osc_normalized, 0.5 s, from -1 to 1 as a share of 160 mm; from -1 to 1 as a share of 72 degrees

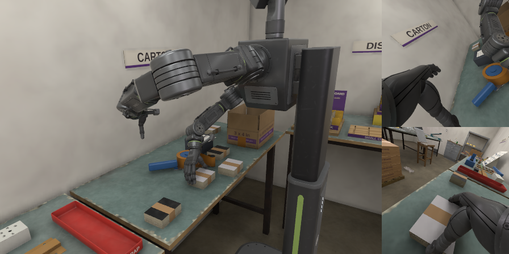R 269 180 25, -35 -5 -93, -8 100 -2, 81, tips 14 -16 100, 18 94 101, 3 93 104, -10 94 100, -24 87 86. L 433 314 250, 22 -27 -94, -60 72 -35, 81, tips 12 29 91, 18 -107 92, 3 -108 94, -11 -108 90, -25 -103 72. Base. Camera -259 926 531, 58 -76 -30, -80 -59 -4

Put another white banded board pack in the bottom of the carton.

[0.000, -0.004, 0.460, 0.000, 0.000, 0.000, -1.00, -0.012, 0.000, -0.002, 0.000, 0.000, 0.000, 0.000, 0.000, 0.000, 0.000, 0.000, 0.000, 0.000, 0.000, 0.000, 0.000, 0.000, 0.000, 0.000, 0.000, 0.000, -1.00, 0.000, 0.000, 0.000, 0.000, 0.000, 0.000, 0.000, 0.000, 0.000, 0.000, 0.000, 0.000, 0.000, 0.000, 0.000, 0.000, 0.000, 0.000]
